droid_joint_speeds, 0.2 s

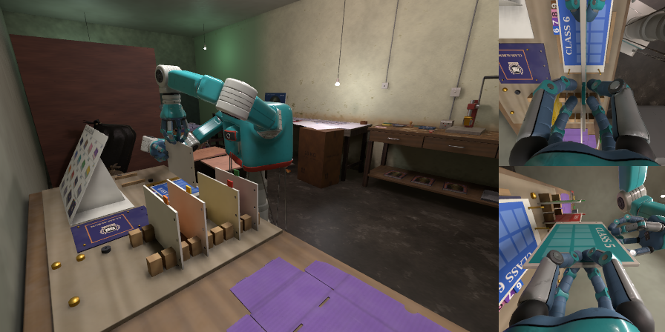R joints 62 4 -37 63 121 -63 -26, 442 170 173, -35 94 -3, 68 28 68, 4, tips 0 -8 122, 8 0 123, 0 9 122, -9 0 123. L joints 95 72 -63 109 -68 102 -53, 411 266 246, 0 0 -100, -41 -91 0, 24, tips 0 19 123, 18 0 123, 0 -18 123, -19 0 123. Torso joints 405. Base. Camera 452 1148 410, -32 -90 -30, -94 34 -1

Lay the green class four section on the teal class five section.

[0.00, 0.00, 0.00, 0.00, 0.00, 0.00, 0.00, 1.00, 0.000, 0.000, 0.000, 0.000, 0.000, 0.000, 0.000, 0.000, 0.000, 0.000, 0.000, 0.000, -0.03, 0.42, 0.14, 0.11, 0.16, 0.15, -0.24, 0.81, 0.000, 0.000, 0.000, 0.000, 0.000, 0.000, 0.000, 0.000, 0.000, 0.000, 0.000, 0.000, 0.000, 0.000, 0.000, 0.00]
